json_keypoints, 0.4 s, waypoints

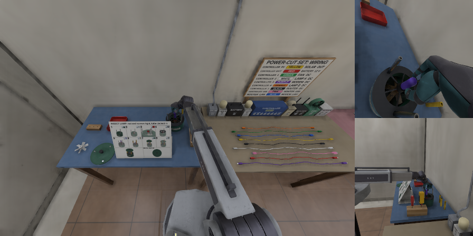R 662 391 162, 0 0 -100, 56 83 0, 17, tips 15 22 122, 15 73 123, 6 36 86, -8 31 78, -18 32 70. Base. Camera 29 192 893, 62 17 -77, 27 -96 0
{"arm": {"points": [662.6, 391.5, 281.5, 651.9, 375.6, 161.6, 672.6, 406.4, 161.4], "thumb": [15.2, 22.5, 121.8], "index": [15.1, 72.7, 123.2], "middle": [5.8, 36.5, 86.5], "ring": [-8.4, 31.3, 77.9], "little": [-18.4, 32.4, 69.9]}, "base": [0.0, 0.0, 0.000]}

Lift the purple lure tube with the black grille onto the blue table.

{"arm": {"points": [662.6, 391.5, 281.7, 654.5, 379.6, 161.8, 669.9, 402.5, 161.7], "thumb": [15.3, 28.4, 121.8], "index": [16.1, 63.8, 122.1], "middle": [5.7, 36.5, 86.4], "ring": [-8.4, 31.2, 77.8], "little": [-18.1, 32.3, 69.9]}, "base": [0.1, -0.1, 0.000]}
